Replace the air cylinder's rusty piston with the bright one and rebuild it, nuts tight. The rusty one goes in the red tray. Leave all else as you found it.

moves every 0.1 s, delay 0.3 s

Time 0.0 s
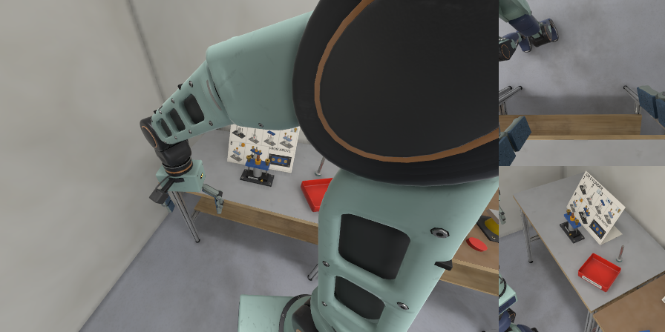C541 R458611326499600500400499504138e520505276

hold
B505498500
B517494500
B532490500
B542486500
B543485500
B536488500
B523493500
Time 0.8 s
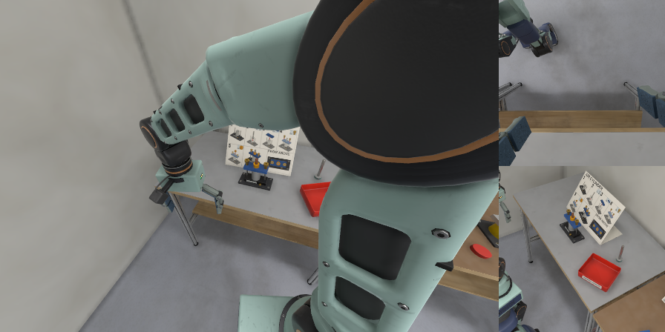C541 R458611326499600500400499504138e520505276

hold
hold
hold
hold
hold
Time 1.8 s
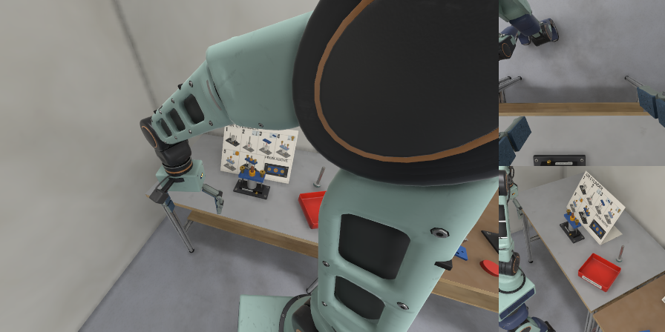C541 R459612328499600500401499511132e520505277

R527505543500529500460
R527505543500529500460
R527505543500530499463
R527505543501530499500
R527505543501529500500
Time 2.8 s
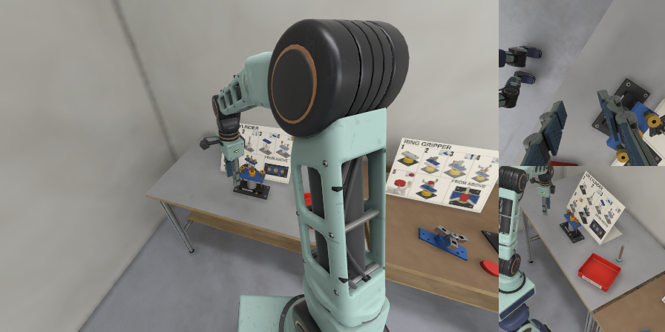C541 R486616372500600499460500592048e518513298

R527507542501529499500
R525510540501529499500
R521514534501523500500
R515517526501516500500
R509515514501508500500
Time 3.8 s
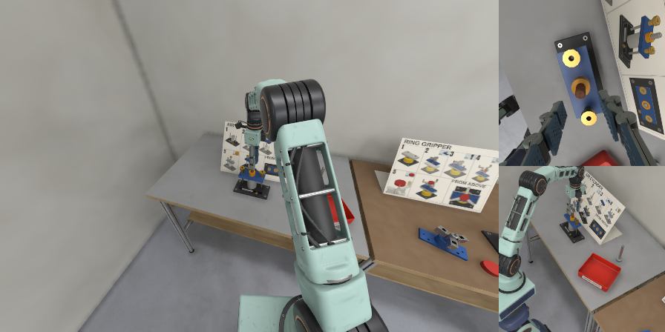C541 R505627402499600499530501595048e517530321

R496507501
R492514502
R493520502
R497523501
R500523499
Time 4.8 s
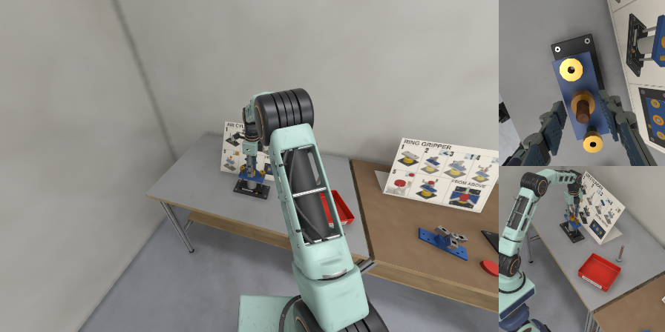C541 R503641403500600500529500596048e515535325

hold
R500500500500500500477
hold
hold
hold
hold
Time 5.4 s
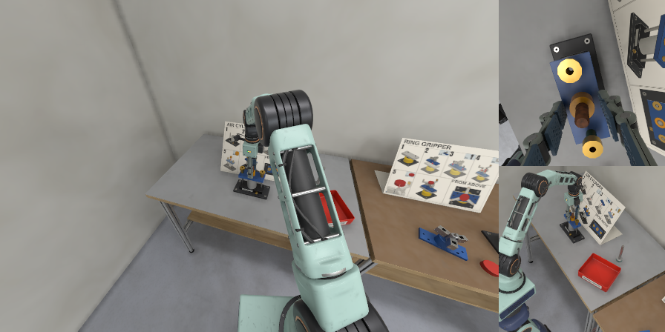C541 R503642403500600500529500596045e515536325

hold
R500499500
R500491500
R500481500
R500474500
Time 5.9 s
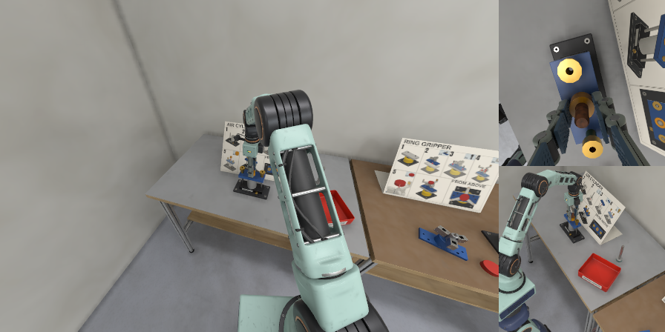C541 R503641403500600500529501596031e515536325

R500472500
R500472500
R499473497
R495480483
R490488468
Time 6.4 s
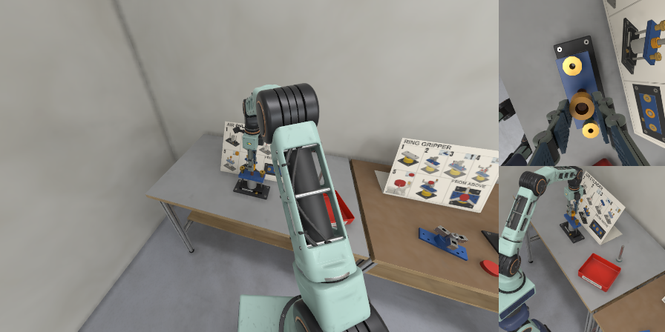C541 R502628403499600500529500596031e516531321

R488499458
R487510456
R489525463
R491537472
R494545482500500500500
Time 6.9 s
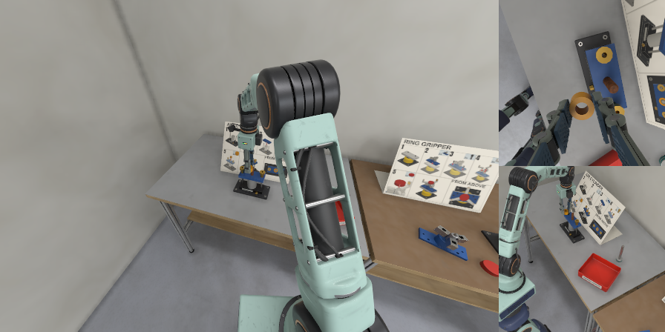C541 R497625386500600501529500596031e515520308

R496547490
R498549495e495516520
R500549499
R500547500
R500544499
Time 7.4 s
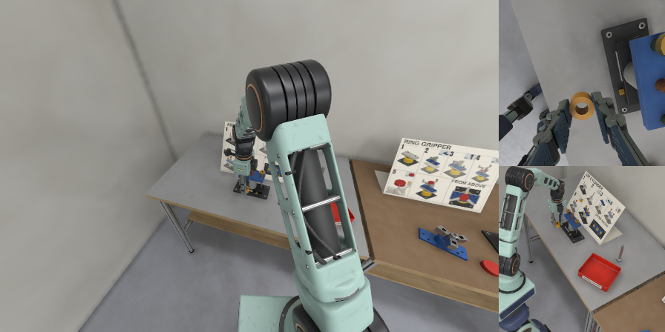C541 R494652377500600500530500596031e511524312

R500533500
R500522500
R500514500
R500509499
R500504500
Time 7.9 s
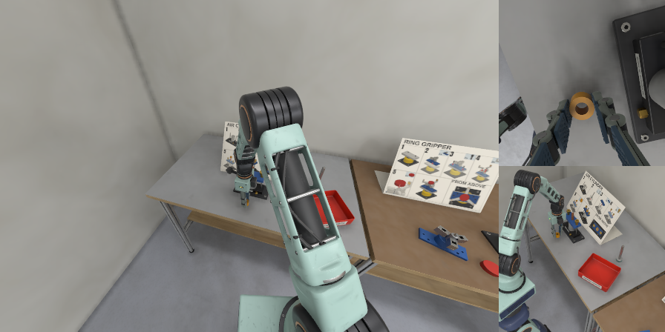C541 R494670377500600500530500596031e508534321

hold
hold
R500501500500500500514
R500501500500500500511
hold
hold
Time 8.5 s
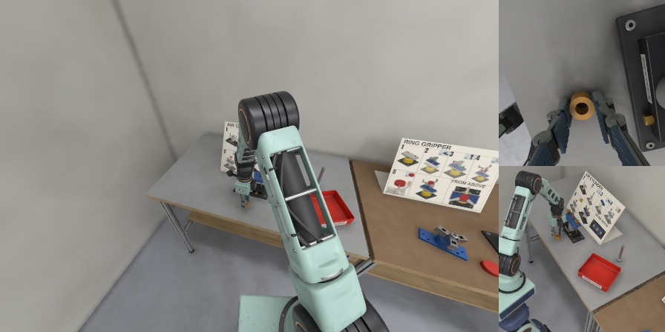C541 R494672377500600500530500596031e508535322

hold
hold
R500489500500500500495
R500476500
R500462500500502500500
R500454500500505500500
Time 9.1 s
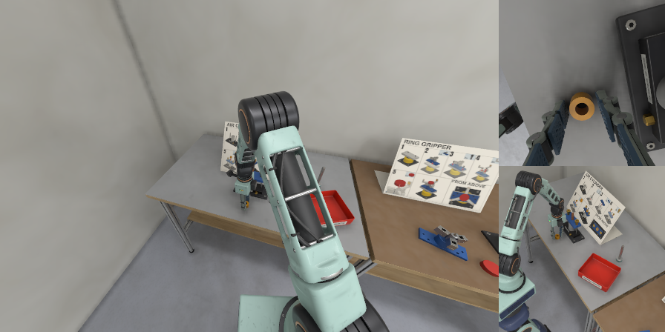C541 R495672377500600500530500596040e508534322

R500449502500508500500
R500448505499509500500
R498450511499510499500
R497454520500511499500
R496464531500510500500
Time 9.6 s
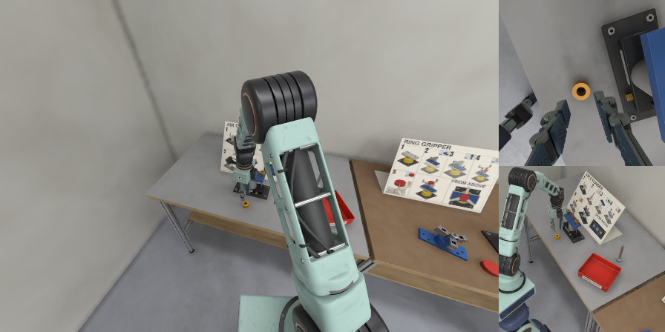C541 R494648377499600501538499593037e511523310

R495473541499510500500
R494487548499510500500
R493498548500510500500
R495511537501509500500
R497520524501506500500
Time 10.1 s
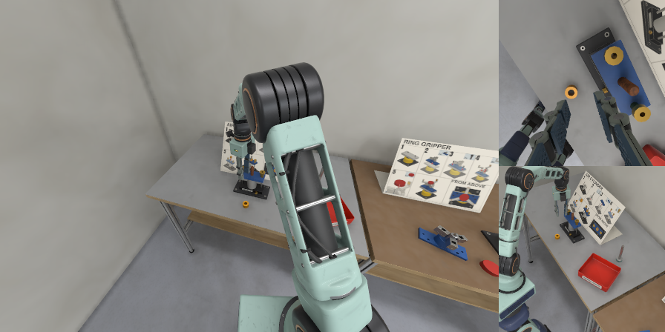C541 R492627393500600500555500584037e509528315

R498521511
R499519504
R500514500
R500510500e503502502
R500506500
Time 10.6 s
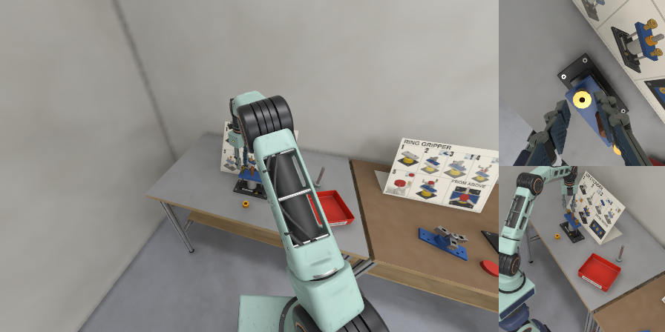C541 R490635407500600500564500577037e507540325

hold
hold
hold
R500500500500500500479
hold
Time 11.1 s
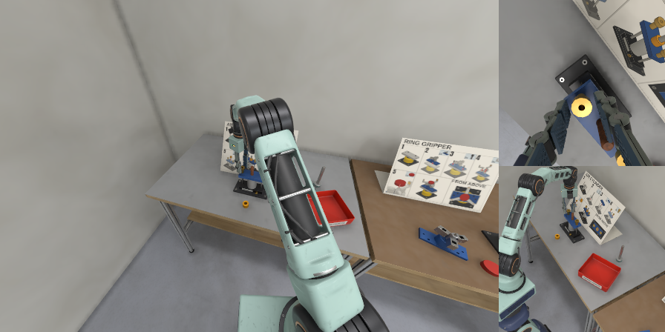C541 R490638407500600500564500577037e507540326

hold
hold
hold
hold
R500500500500497500500
R500500500500478500500
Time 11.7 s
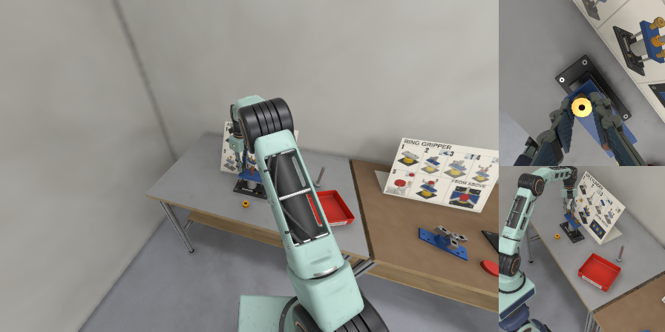C541 R490638407500600500564500577024e507540326

R500500500500457500500
R500500500499447500500
R500500500499446500500
R500500500499447500500
R500500500499446500500
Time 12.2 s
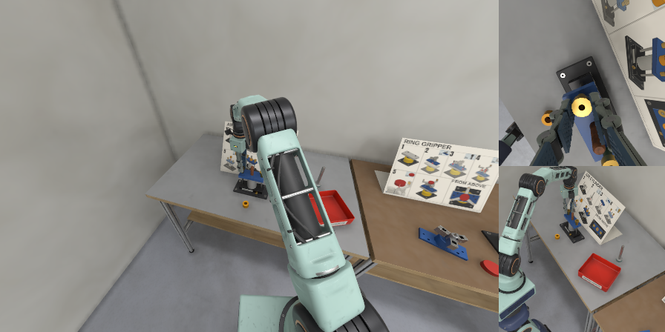C541 R490638407500600501515499599024e511539327

R500500500499447500500
R500500500499446500500
R500500500498447500500
R500500500498446500500
R500500500499447499500
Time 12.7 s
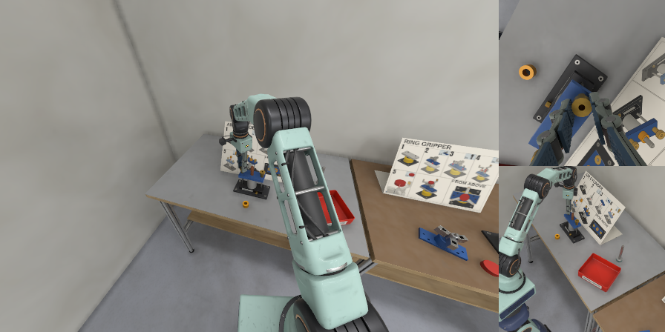C541 R490638407500600501430499572024e517539328

R500500500499446499500
R500500500499446500500
R500500500499446500500
R500500500499447500500e514505505
R501500500499446500500
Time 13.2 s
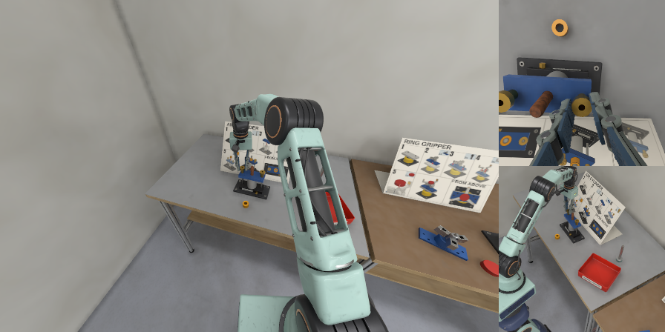C541 R490638407500600501403500477024e523540330

R501500500499447500500
R501500500499447500500
R501500500499446500500
R501500500499446500500
R501500500499446500500
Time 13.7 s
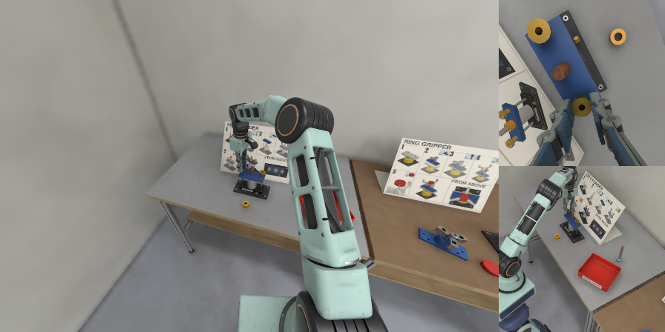C541 R490638407500600501469500405024e530543333

R501500500499447500500
R501500500499447500500
R501500500499446500500e512510506
R501500500499446499500
R501500501499451499500
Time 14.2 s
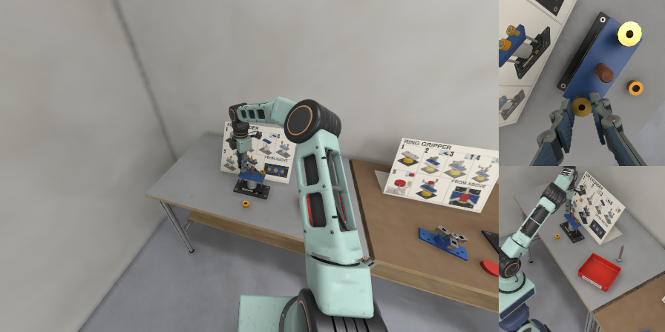C541 R490638407500600501566501424024e536545335

R501500501499469500500
hold
hold
hold
R500500500500500500515
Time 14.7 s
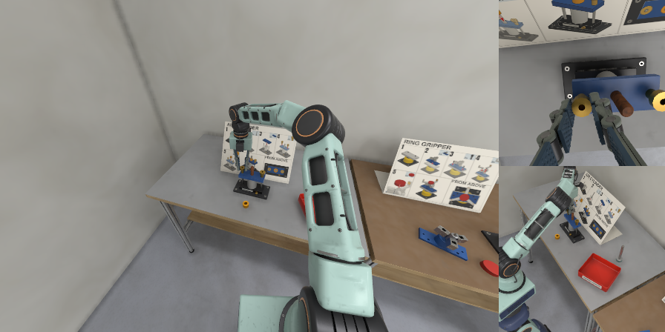C541 R490638407500600500600500494024e540549336

R500500500500500500510
R500500500
hold
R499500500500512500500
R499500500500533500500
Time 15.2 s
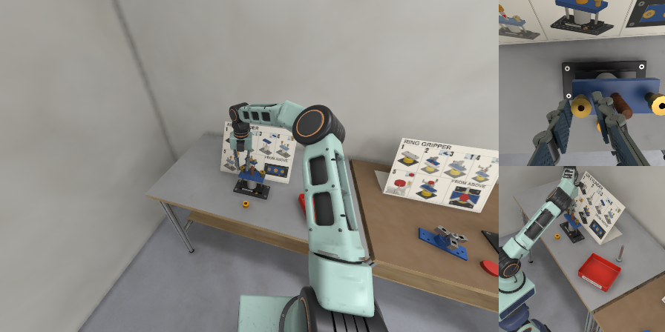C541 R490638407500600500600500494034e539549336

R500500500500547499500
R500500500500551499500
R500500500501551500500
R500499500501552500500e494494496
R500500499500551500500
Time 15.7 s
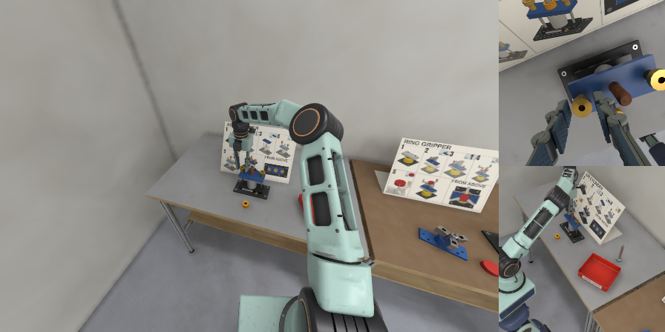C541 R490638407500600500584500445034e536546335

R500500500500551500500
R500500500500551500500
R499500500500551500500
R500500500500552500500
R500499500501551499500
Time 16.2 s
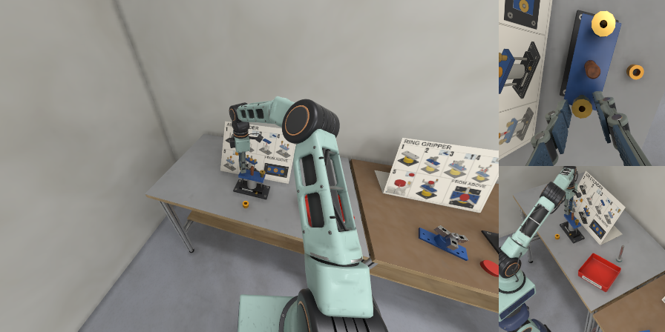C541 R490638407500600500500500400034e531543333

R500500499500550499500
R500500500500551500500
R501500501501551500500
R500499500501551500500
R499500499500551500500
